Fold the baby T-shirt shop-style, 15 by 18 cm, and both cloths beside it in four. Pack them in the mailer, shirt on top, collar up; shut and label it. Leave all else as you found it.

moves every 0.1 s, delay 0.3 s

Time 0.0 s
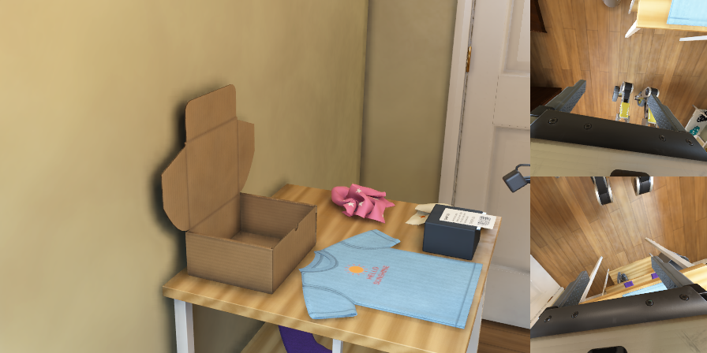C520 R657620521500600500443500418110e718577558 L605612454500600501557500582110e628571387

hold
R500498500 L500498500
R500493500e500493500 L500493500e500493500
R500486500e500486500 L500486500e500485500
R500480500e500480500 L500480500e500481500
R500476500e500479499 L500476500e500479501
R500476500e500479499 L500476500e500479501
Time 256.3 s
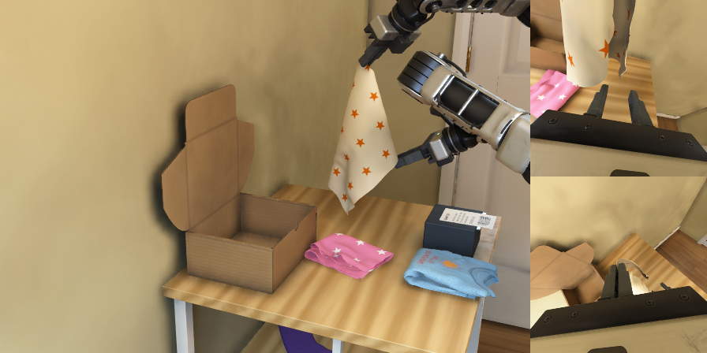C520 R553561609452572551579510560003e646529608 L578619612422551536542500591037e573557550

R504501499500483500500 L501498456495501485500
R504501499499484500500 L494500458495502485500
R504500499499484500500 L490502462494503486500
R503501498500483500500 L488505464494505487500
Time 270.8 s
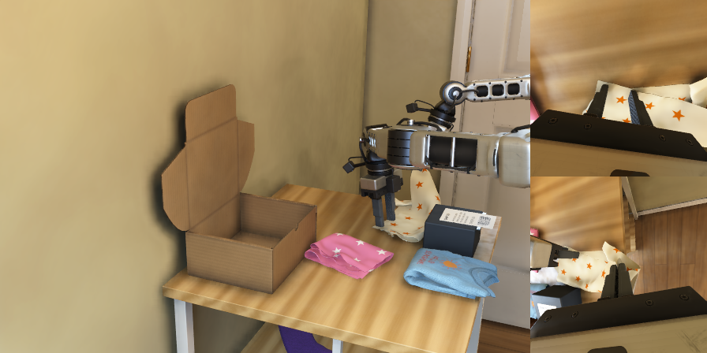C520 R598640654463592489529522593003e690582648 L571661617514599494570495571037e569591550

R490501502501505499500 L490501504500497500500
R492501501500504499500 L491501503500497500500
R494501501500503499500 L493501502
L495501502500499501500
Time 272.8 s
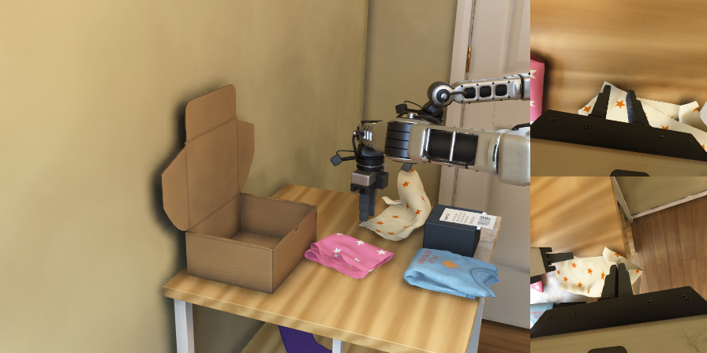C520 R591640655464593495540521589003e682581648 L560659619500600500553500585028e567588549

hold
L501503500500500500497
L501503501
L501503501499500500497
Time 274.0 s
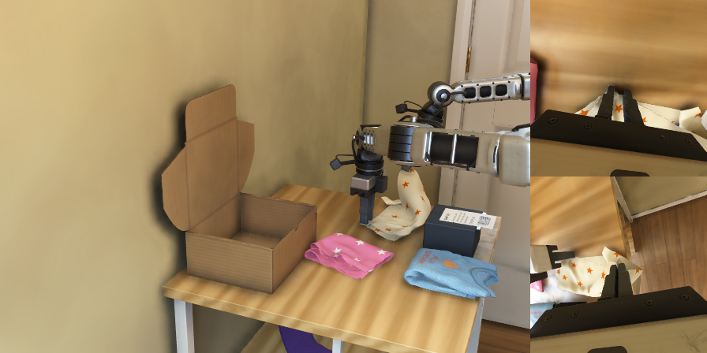C520 R591640655464593495540521589003e682581648 L560662620500600500552500585017e569590551

L502503502
L501503501499500500497
L502503501
L502503501500500500495
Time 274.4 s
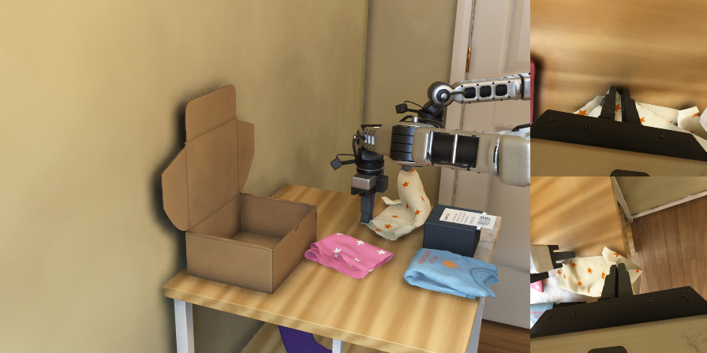C520 R591640655464593495540521589003e682581648 L561662621500600501552500585011e570590551

L502503502
L502503502
hold
hold
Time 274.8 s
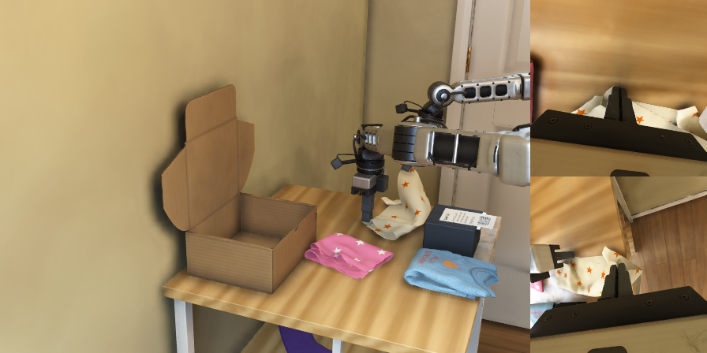C520 R591640655464593495540521589003e682581648 L561662621500600500552500586002e571590552

hold
R498499501500501501500 L501499500
R496496502501501501500 L501494500501500501500
R494494503502500502500 L500487500503500503500
R493494503502500502500 L499482499506499505500e479480486
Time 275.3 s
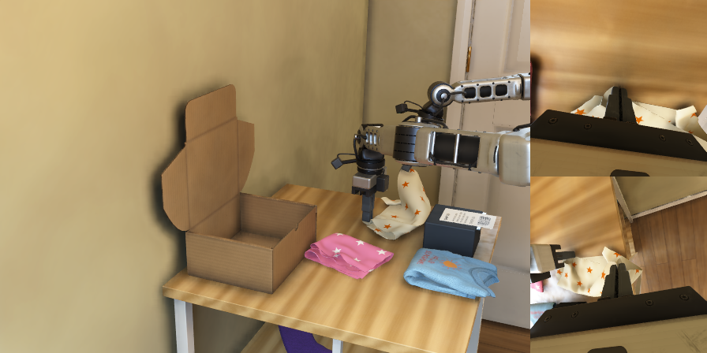C520 R591640655464593495540521589003e682581648 L561662622499600500552500586002e572591553

R494495503502501502500 L498480498507499506500
R494495503502501502500 L498480496506499506500
R493495503502501503500 L499480496506499505500
R493495503e498495500 L499481496506498505500
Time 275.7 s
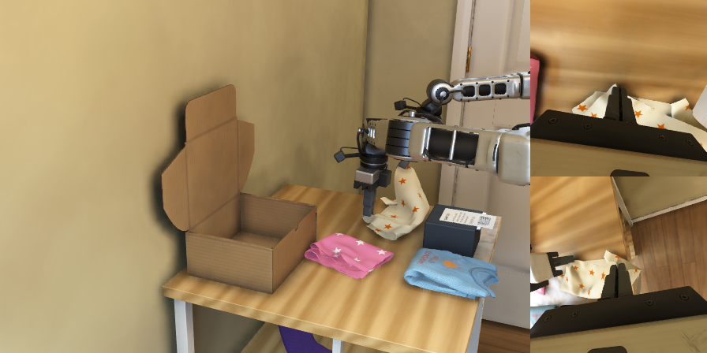C520 R589638656461592497540520589003e681581648 L562657622495600505551498586002e566586549

R494495502502500502500 L498481496506498505500
R495494502502500502500 L498481496506498505500
R495495502502501502500 L498481495506498505500
R495494503 L497482495505498505500
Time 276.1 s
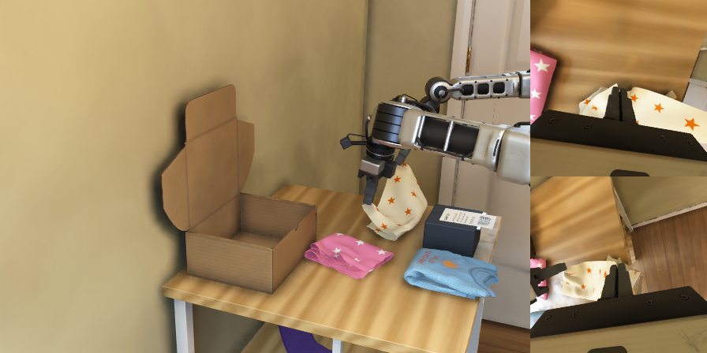C520 R586636657458591500541519589003e680580648 L561648620486598514550494586002e559577543

R496495502501500501500 L497486496504498504500
R498497502501500501500 L498490497503499503500
R499499501 L499494498
R500499500
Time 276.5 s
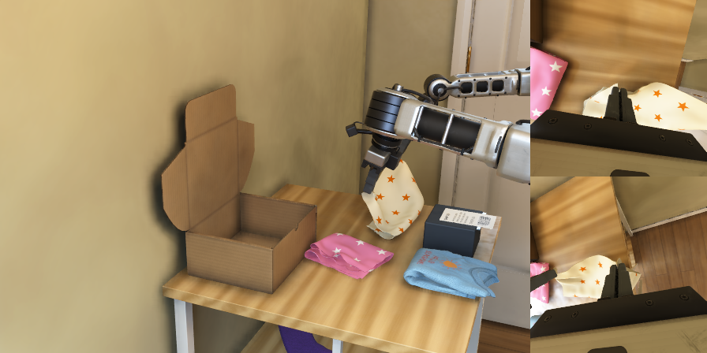C520 R584633658456590502541518590003e679579648 L560640618478595523548490587002e556571538

hold
hold
hold
hold
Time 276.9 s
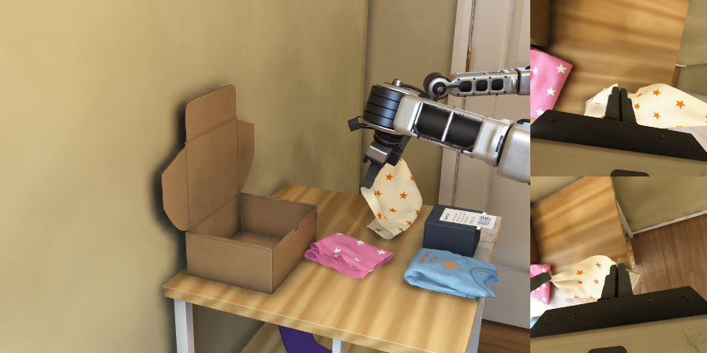C520 R583633659455589503541517590003e679579648 L560637617475594525548489587002e555569536

hold
R499496500501500501500 L499495498501499502500e500493498
R498491499501501502500 L498489496502498503500e499488495
R496484499501501504500 L498482494503498505500e498486493
R495480499502501505500 L497478493504498506500e498484492
R495479498502501505500 L496475493505497506500e498482490
R495478498502501504500 L496475493504497506500
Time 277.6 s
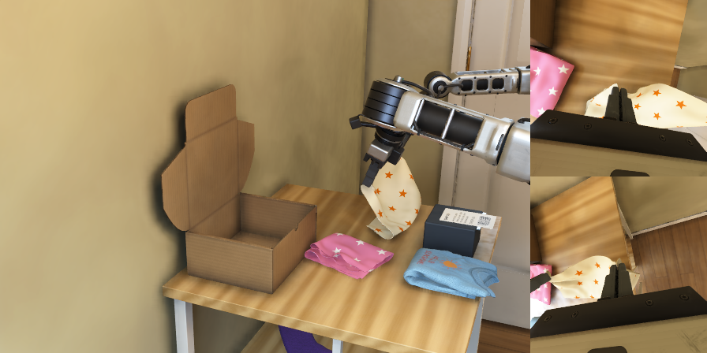C520 R583631658454589504541517590003e680578648 L559634616473593526547489588002e555566535

R496478499502501504500 L496475493504497506500
R496478499503501505500 L497475493504498506500
R496478498502501505500 L497475493504498506500
R496478498502501505500 L496475494504498506500
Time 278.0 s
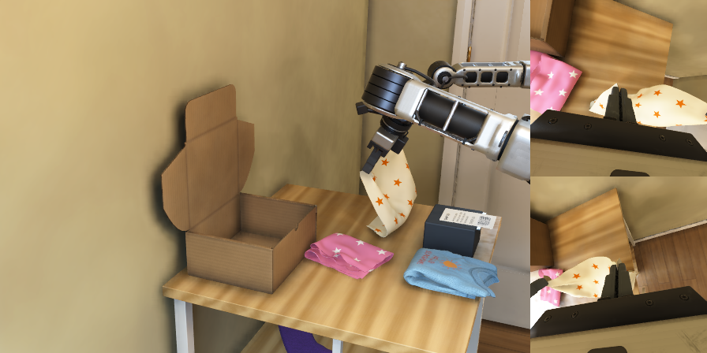C520 R580621658448585507541517590003e681575648 L558624613463588531544488589002e554559531

R497477499502501504500 L496475494503498505500e502484491
R497476498502501504500 L496475493503498504500e502484490
R497476498502501504500 L496475494503498503500
R497477498502501504500 L497475494503499504500
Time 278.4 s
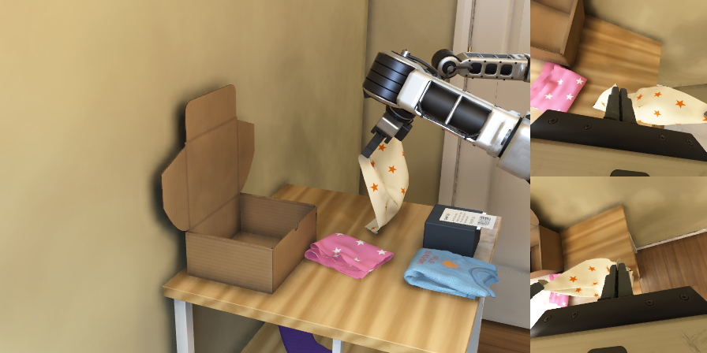C520 R579612657442581511541517590003e683573648 L556613610454582535543486589002e553553527

R497477498501500504500 L496475494502499504500
R497476498502500504500 L496475494503499504500
R497476498502501503500 L496475495503498504500
R497477498502501503500 L497476495503498504500e504488492
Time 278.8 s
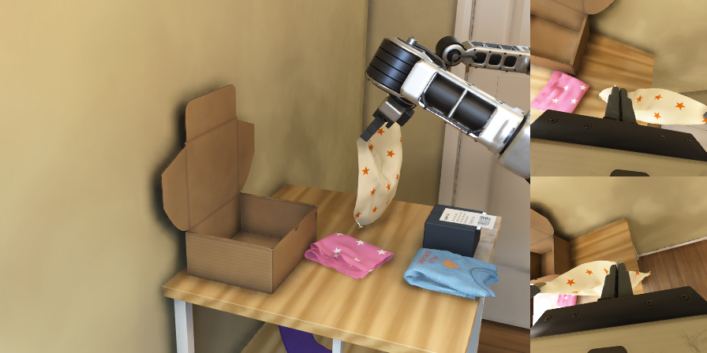C520 R577601656437576514541517590003e683569648 L555602607449577537542484590002e554547522

R498481499501501503500 L498480496502499503500e504489492
R499486499501501502500 L498486497501500502500
L499493498
R500498500
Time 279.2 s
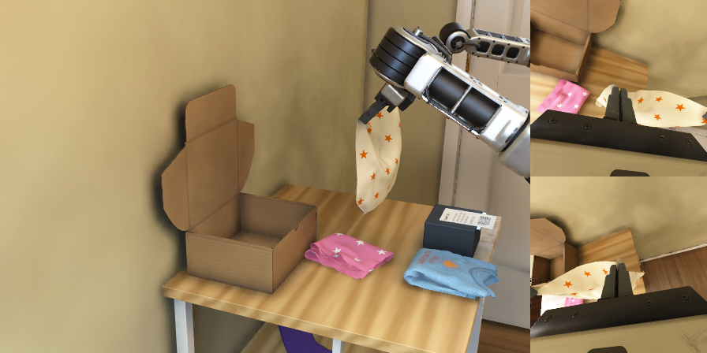C520 R576591655433573517541517590003e683566647 L553591605443572539541483590002e555542518

hold
hold
hold
hold
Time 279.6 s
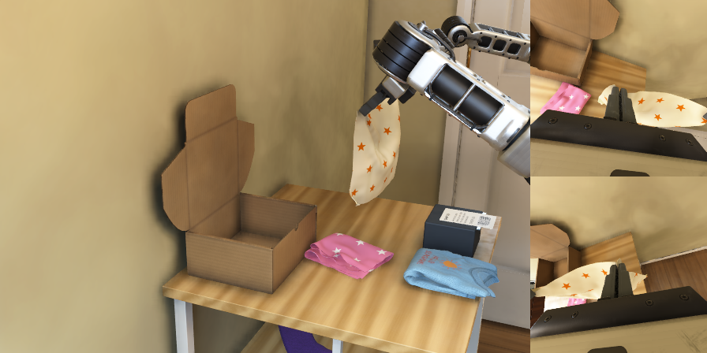C520 R576587655432571518541517590003e683565647 L553587604442571540541483590002e556540517

hold
hold
hold
hold
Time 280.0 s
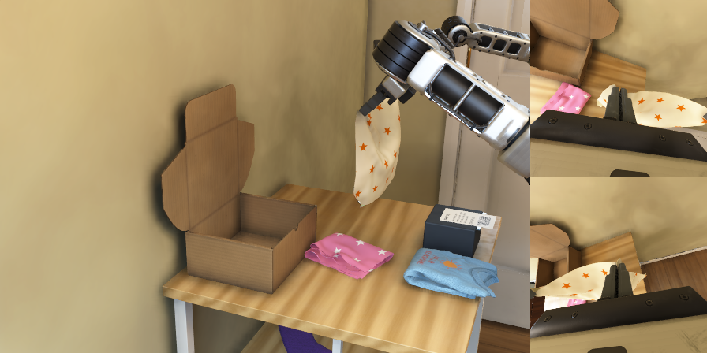C520 R576587655432571518541517590003e683565647 L553587604442571540541483590002e556540517

hold
hold
hold
hold
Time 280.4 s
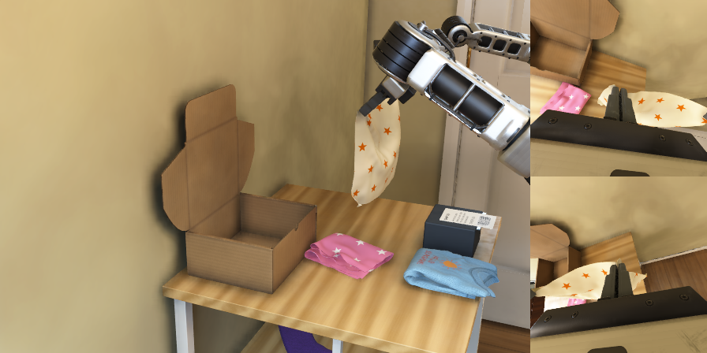C520 R576587655432571518541517590003e683565647 L553587604442571540541483590002e556540517

hold
hold
hold
hold
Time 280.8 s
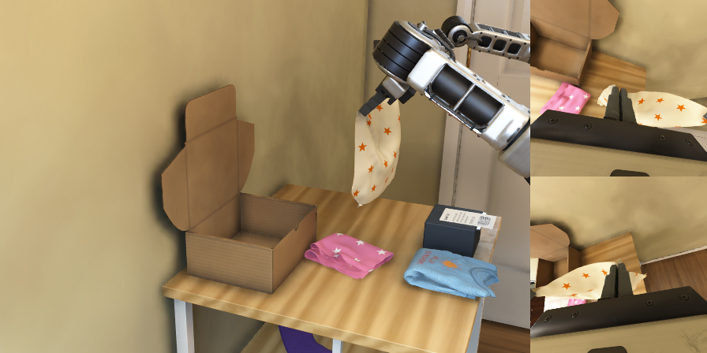C520 R576587655432571518541517590003e683565647 L553587604442571540541483590002e556540517

hold
hold
hold
hold
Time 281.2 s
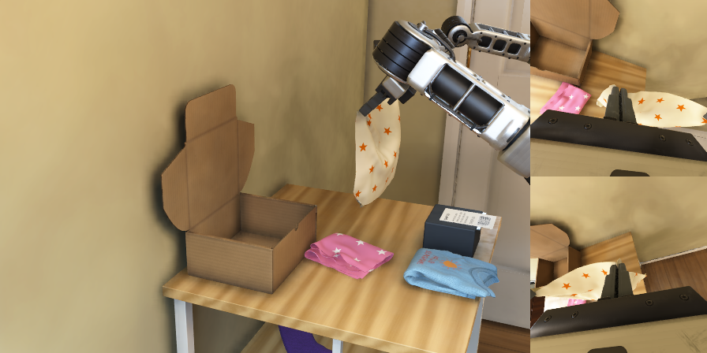C520 R576587655432571518541517590003e683565647 L553587604442571540541483590002e556540517

hold
hold
hold
hold
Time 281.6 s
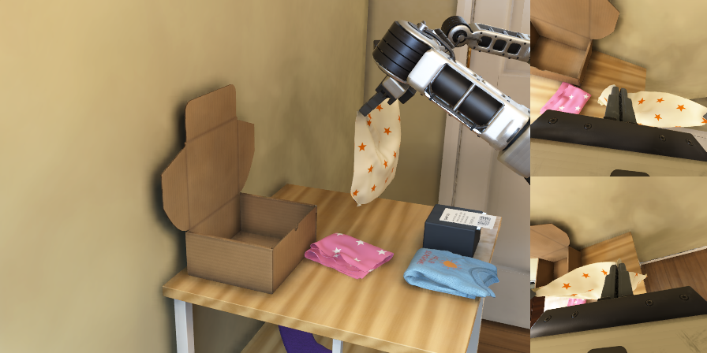C520 R576587655432571518541517590003e683565647 L553587604442571540541483590002e556540517

hold
hold
hold
hold
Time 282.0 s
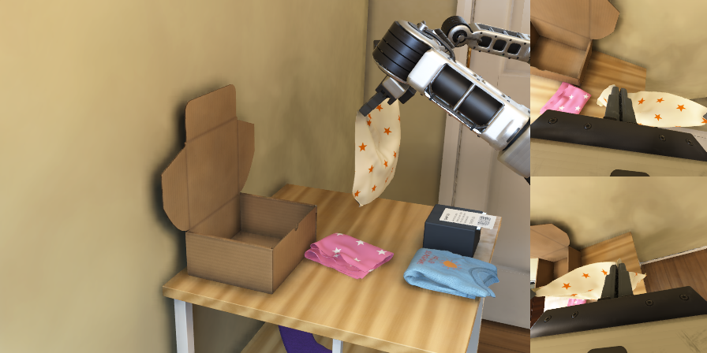C520 R576587655432571518541517590003e683565647 L553587604442571540541483590002e556540517

R498505501 L498505501
R497510501e500500500 L497510502
R496516501 L496516502
R497518501500500501500 L497519501
R499522501 L498521500
R501521501 L500521500
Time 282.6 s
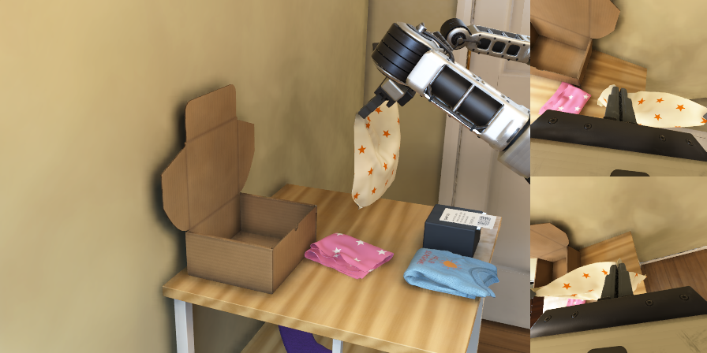C520 R575589655432571518541517590003e683566647 L552589604442571540541483590002e555541517

R503521499 L503522499
R505521497 L506521498e499505505
R508520496 L508519496e500503505
R511518495 L510517495e500504505
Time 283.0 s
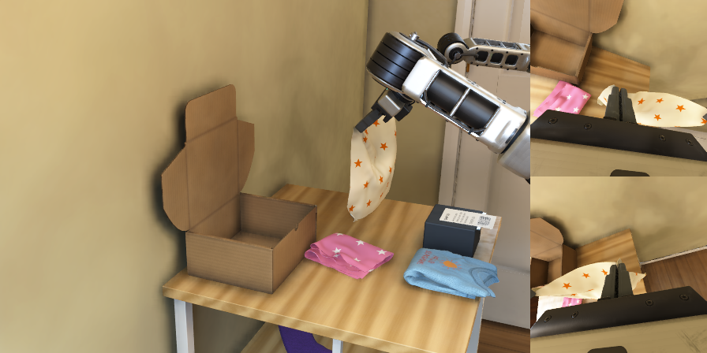C520 R575598656432571518541517590003e684569647 L551598605442571540541483590002e553545519

R513516494 L513516494e501504505
R514515494 L514516493
R515515494 L515516493
R514515493 L515515493
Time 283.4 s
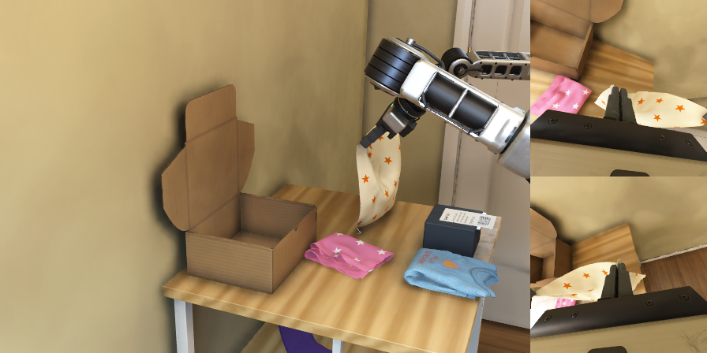C520 R578607654431571518541517590003e688572648 L555607603442571540541483590002e553547521

R514515493 L514514493
R515515493 L514514493
R515514493 L515515494
R515514493 L515514494
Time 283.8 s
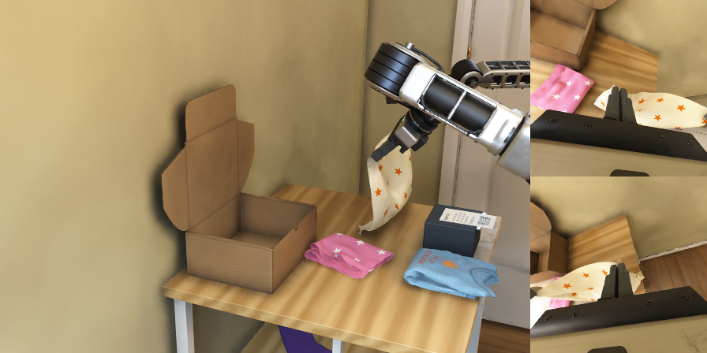C520 R584613651431571518541517590003e694575648 L561614600442571540541483590002e553549524

R515515494 L515514493
R515515493 L515514493e505503511
R515514493 L515514493
R515513493 L515514493
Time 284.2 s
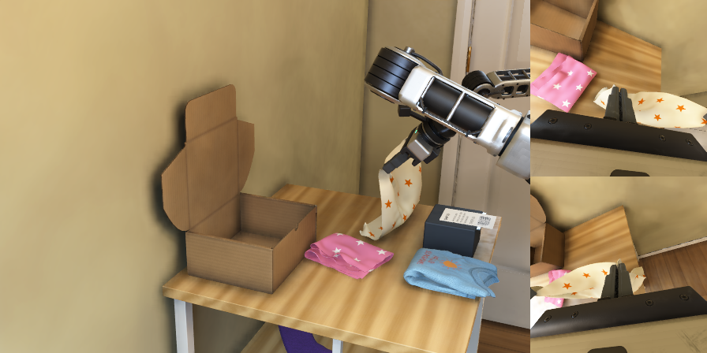C520 R591620648431571518541517590003e700578647 L568620597442571540541483590002e554552527

R515514493 L515514493
R515513493 L515513493
R512511495 L513511494
R508508496 L508508496
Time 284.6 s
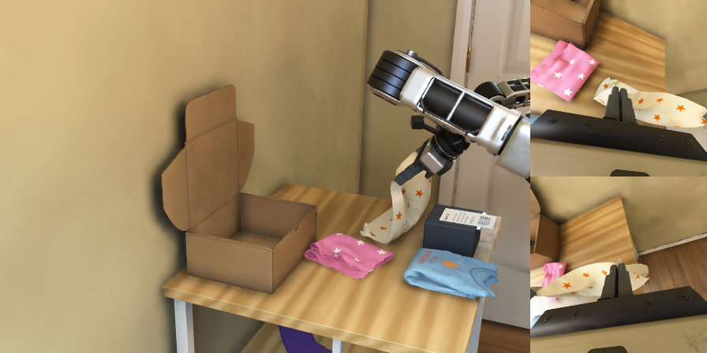C520 R598626645432571518541517590003e706580646 L574626594442571540541483590002e556554532

R505505498 L504504498
hold
R500500500
hold
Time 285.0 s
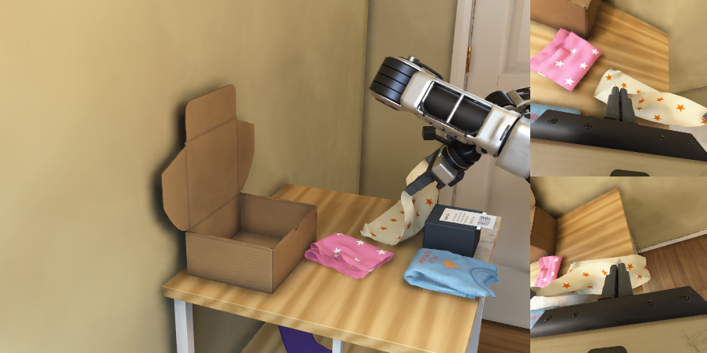C520 R603631643431571518541517590003e711582645 L580631592442571540541483590002e558558536

hold
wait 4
R500503501500500498500 L497503502500500499500
R499507502499500496500 L494506504499501498500
R497511503498501495500 L491509506497503496500
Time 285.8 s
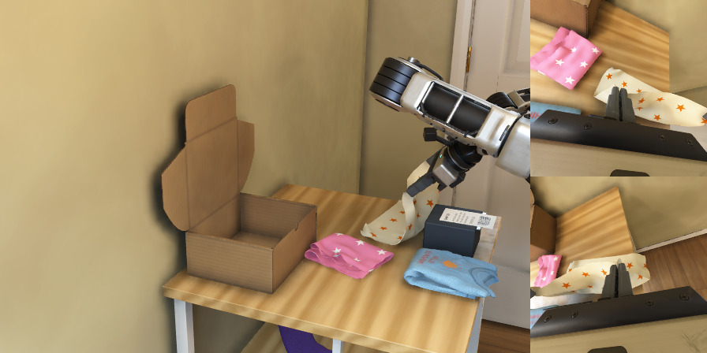C520 R603631643432571518541517590003e711582645 L580631592442571540541483590002e558558536

R497513503498501494500e486497504 L489510507496503494500e492502490
R497514504498501492500 L489511508495503493500
R496513505498501492500 L489512508495504494500
R496514504498501492500 L489513508495504494500
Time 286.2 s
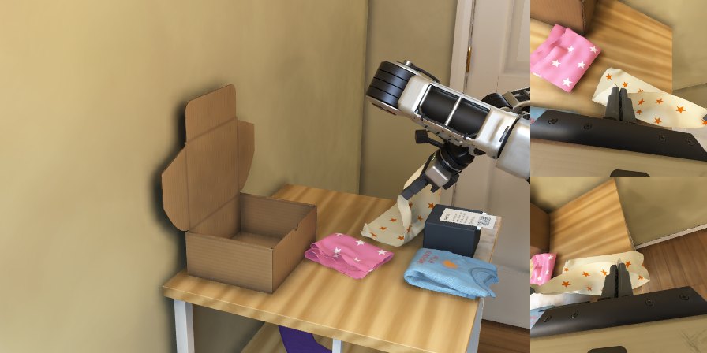C520 R602635644436575517543517589003e709582646 L577634594447575539543484589002e556559535

R496514504498502492500 L489512508495503493500
R495512504498502491500 L490512508494503493500
R495512505498501490500 L490513508494504493500
R495511505498501491500 L490513507493504492500
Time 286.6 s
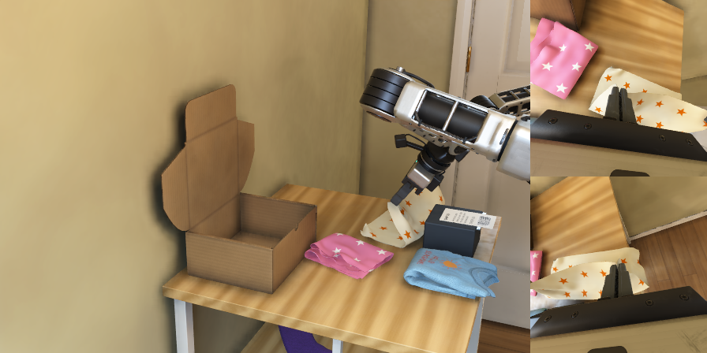C520 R601641645446583515546514588003e702582647 L572640597456583535546487588002e553561531

R494511505497502491500 L490513507493503492500
R494511505497502490500 L491513508494503493500
R494512505498501490500 L491513508494503493500e501508504
R494512505498501491500 L492512507493503493500
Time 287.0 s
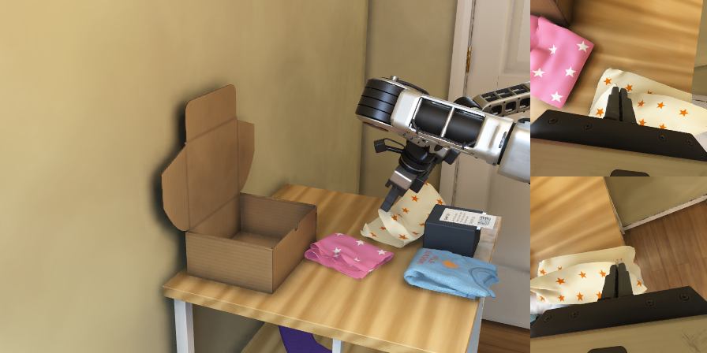C520 R598646648458590513549510586003e693582648 L568645600468590528549490587002e551565529

R494511505497502491500 L491512507493503493500
R493511506496502490500 L491512506493503492500
R493511506496502490500 L491511506493503492500
R494508504498501492500 L493509505495502494500
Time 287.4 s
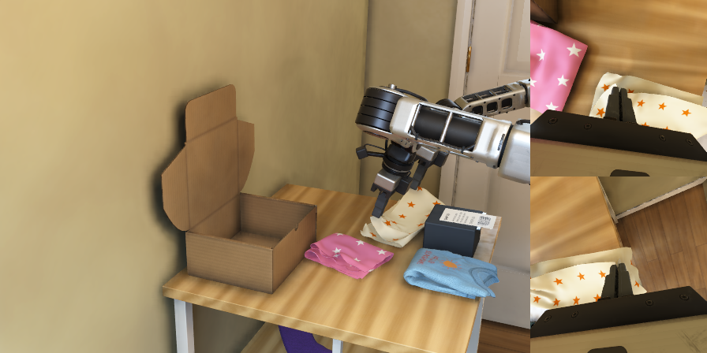C520 R596651650472596510552506585003e682583648 L564651604479596520552494585002e551569531

R496506503499501495500 L496507503497502497500
L498503501498501499500
hold
R500500501500500500500
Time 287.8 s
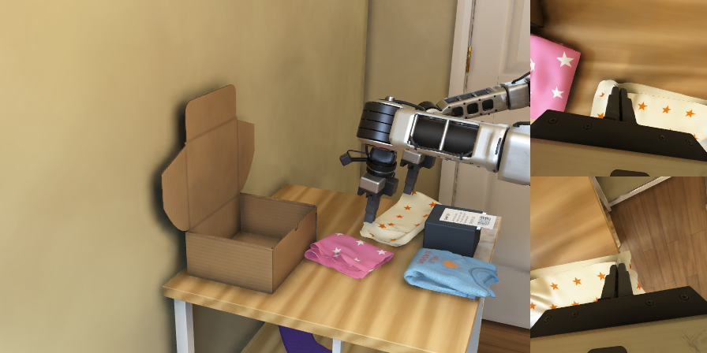C520 R593655652485599506555503584003e672584646 L560655606490599512555496584002e552576533

L500500500
R500500500
hold
R500501500500500499500 L498502501499500499500
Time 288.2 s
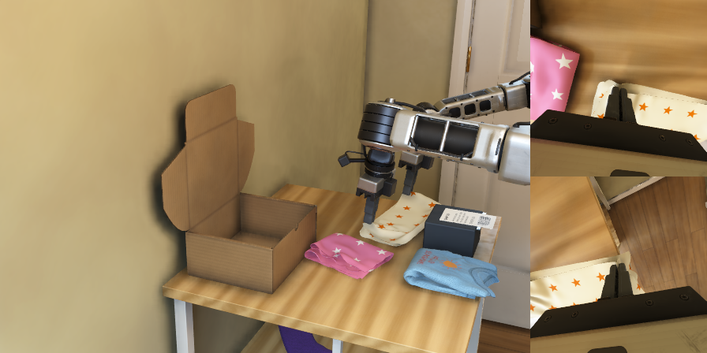C520 R593656652486599505555503583003e670584646 L560656606490599511555496583002e552577534

R499503500499500497500 L497503502497500498500
R499506501499500495500 L496506503496500497500
R499507501499500494500 L496508503496500497500
R499509501498500494500 L496509502495500496500
R499509501498500495500 L497508502496501496500
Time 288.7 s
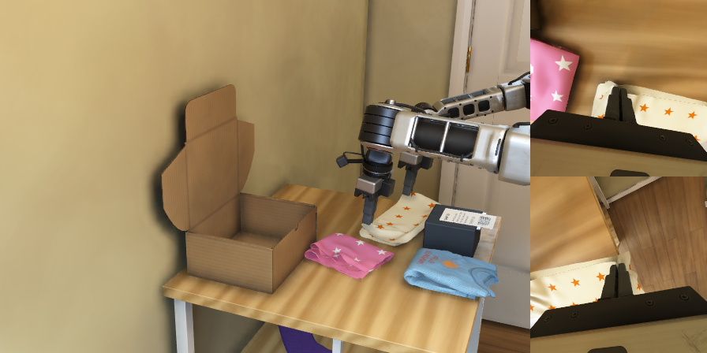C520 R593657652488599505555503583003e669585645 L559657607492599509555497584002e553578535

R499508501498500496500 L498507501497500497500
R500506500498500497510 L499505501498500497510
R500503501499500498508 L499503499499500498508
R501501503500500499506 L498501498499500500506
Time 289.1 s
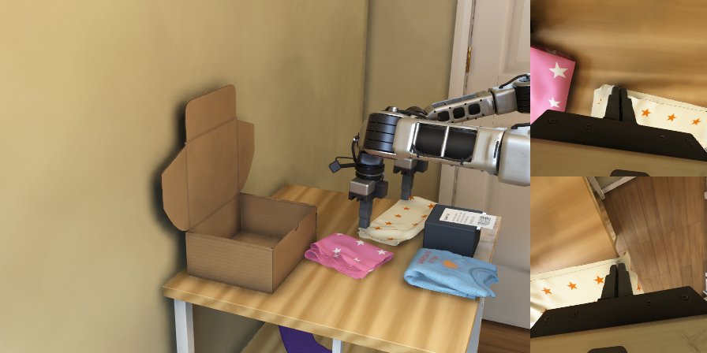C520 R592660653497600502555500583003e663587643 L557660608497600502555500583002e556583538

R502500503 L497501497
R503500504500500500513 L498501497500500500512
R502500504 L497500496
R502500504500500500507 L497500496500500500508
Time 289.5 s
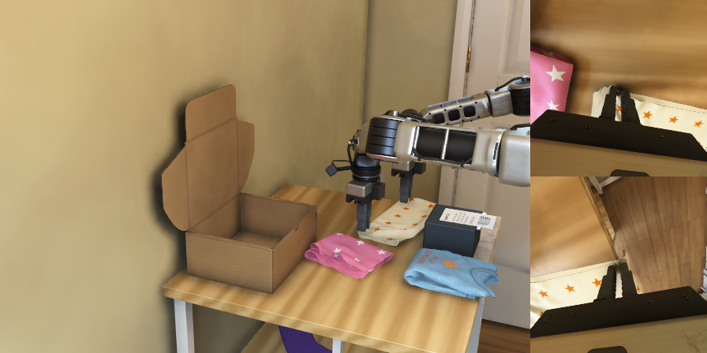C520 R592662653500600500555500583013e661588642 L557661608500600500555500584011e557584539

R503500504 L498501497
R503500504500500500508 L498501497500500500507
R502500504 L497501496
R502500503 L497500496
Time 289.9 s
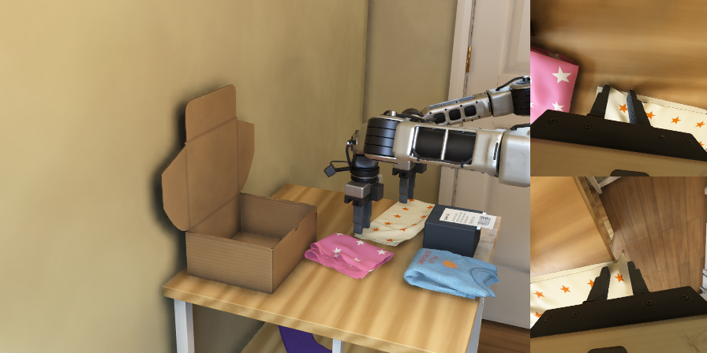C520 R593662655500600500555500584033e662588643 L556661606500600500555500583031e555584538

R501498502 L499497498
R500494501 L500494500
R500486501 L500487500e499489500
R501480502 L500481500
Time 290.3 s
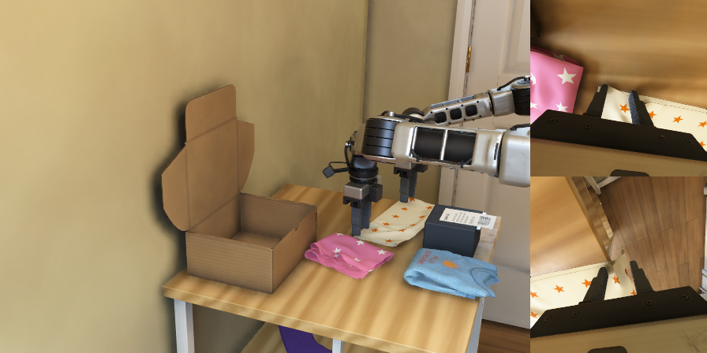C520 R594662656500600500555500583041e663588643 L555661605500600500555500583038e554584536

R503476505 L500475500
R504475508 L500475500
R502484505 L500484500
hold
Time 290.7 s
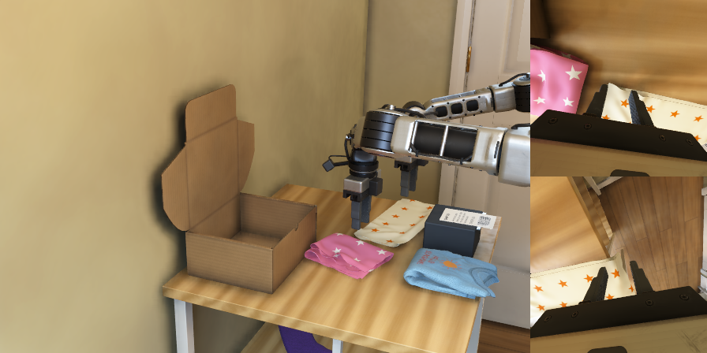C520 R595656657500600500555500584041e664585644 L555656604500600500555500583038e554580536

R500500500 L500500500
hold
hold
L499500497500496500500
